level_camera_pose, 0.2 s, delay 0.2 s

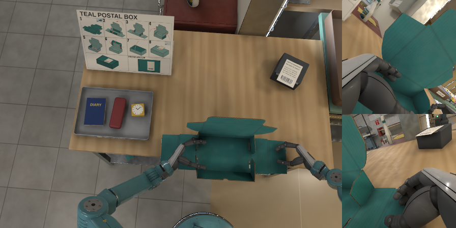R 453 1225 215, -85 53 1, 5 6 100, 33, tips 15 23 124, 21 71 126, 4 70 125. L 129 1161 209, 100 4 -5, -5 -8 -100, 86, tips 15 5 125, 21 -95 126, 5 -96 125. Base. Camera 1249, 0 95 31, 100 0 0
R613806304415553501505506600033t500500500i500500500m500500500 L532790302600504495495492400086t500500500i500500500m500500500 B500500500

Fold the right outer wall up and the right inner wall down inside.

R613807304415553500505507600035t500499500m498506502 L532792303600504495495499400053t500482500i500517499m499519499
